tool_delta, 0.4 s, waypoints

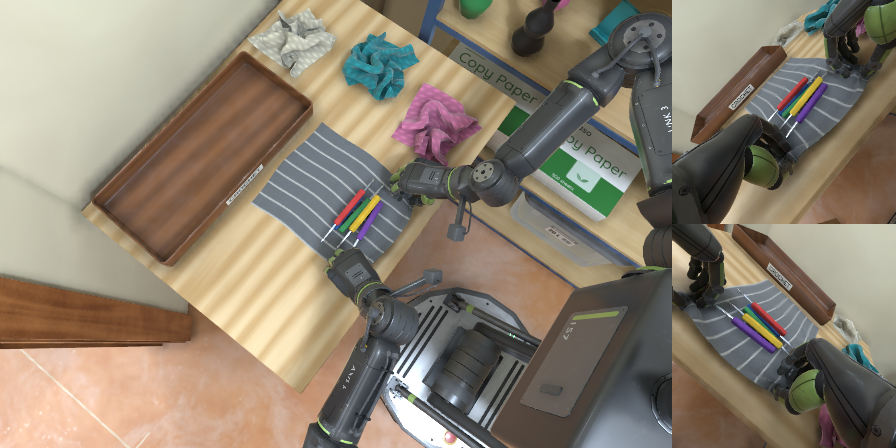R 160 920 295, -7 100 0, -89 -6 44, 14, tips 16 36 122, 21 64 124, 4 66 124, -12 64 122, -28 66 110. L 48 921 141, -1 100 6, 55 5 -83, 11, tips 16 -38 121, 21 -62 124, 4 -66 124, -13 -64 122, -27 -66 110. Base. Camera 933, 1 97 25, 100 -1 0

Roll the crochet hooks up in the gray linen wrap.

R500502502498500500497t499497503i500497502m500495501r500495500l500493500 L500498502502500500491t500495499i500504499m500505500r500504500l500504500 B500500500
